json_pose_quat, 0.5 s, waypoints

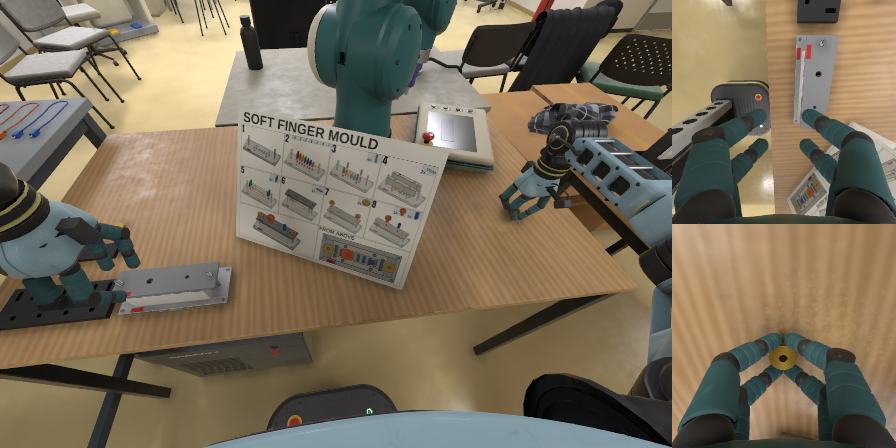R 505 -537 18, 0 0 -100, 1 100 0, 2, tips 19 -10 130, 19 8 131, -19 8 130, -19 -9 131. L 326 282 206, 0 0 -100, 100 -2 0, 35, tips 19 26 131, 19 -26 131, -19 -25 131, -19 26 131. Base. Camera 127 -11 540, 60 -8 -79, -13 -99 0
{"right": {"position": [0.505, -0.537, 0.018], "rotation": [0.001, -0.005, -1.000, 0.000], "gripper": 0.002, "thumb": [0.019, -0.010, 0.130], "index": [0.019, 0.008, 0.131], "middle": [-0.019, 0.008, 0.130], "ring": [-0.019, -0.009, 0.131]}, "left": {"position": [0.326, 0.282, 0.206], "rotation": [0.000, -0.714, -0.700, 0.000], "gripper": 0.035, "thumb": [0.019, 0.026, 0.131], "index": [0.019, -0.026, 0.131], "middle": [-0.019, -0.025, 0.131], "ring": [-0.019, 0.026, 0.131]}, "base": [0.000, 0.000, 0.000]}

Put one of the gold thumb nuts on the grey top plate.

{"right": {"position": [0.443, -0.475, 0.086], "rotation": [0.000, 0.057, -0.998, -0.001], "gripper": 0.000, "thumb": [0.019, -0.008, 0.129], "index": [0.019, 0.002, 0.128], "middle": [-0.019, 0.003, 0.127], "ring": [-0.019, -0.003, 0.128]}, "left": {"rotation": [-0.001, -0.717, -0.697, 0.000], "middle": [-0.019, -0.026, 0.131]}, "base": [0.000, 0.000, 0.001]}
